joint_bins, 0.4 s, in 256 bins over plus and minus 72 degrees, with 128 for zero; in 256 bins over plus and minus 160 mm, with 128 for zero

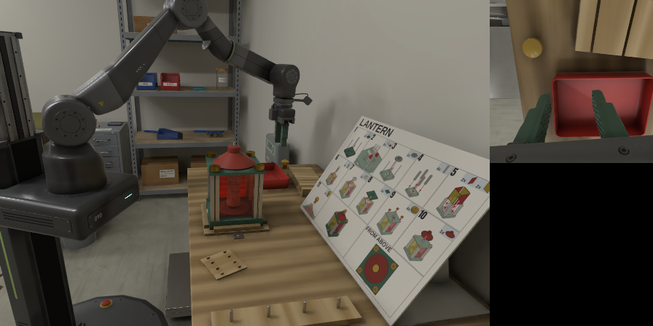R joints -45 55 56 0 69 16, 559 413 125, -1 0 -100, 49 -87 0, 44. Torso joints 479. Base. Camera 688 -660 406, -22 92 -32, 97 24 3

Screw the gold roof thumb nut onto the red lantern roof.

123 143 106 128 134 91 102 128 128 128 128
